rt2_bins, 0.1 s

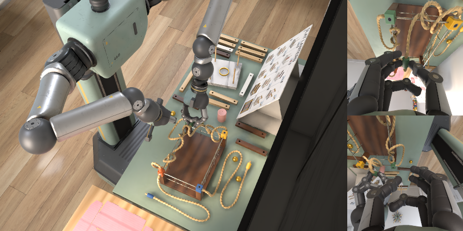R 393 -121 254, -13 42 -90, -95 -31 0, 15, tips 0 -17 145, 23 20 147, 0 16 147, -23 -21 97. L 474 -53 210, 7 -41 -91, 98 18 0, 11, tips 0 16 145, 23 -16 146, 0 -13 147, -23 22 98. Base. Camera 905 -639 1442, -35 39 -85, 81 59 -6

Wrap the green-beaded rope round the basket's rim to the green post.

0 128 129 128 128 128 128 224 128 128 128 128 128 128 128 128 128 128 128 128 129 130 128 128 128 128 255 128 128 128 128 128 128 128 128 128 128 128 128 128 128 128
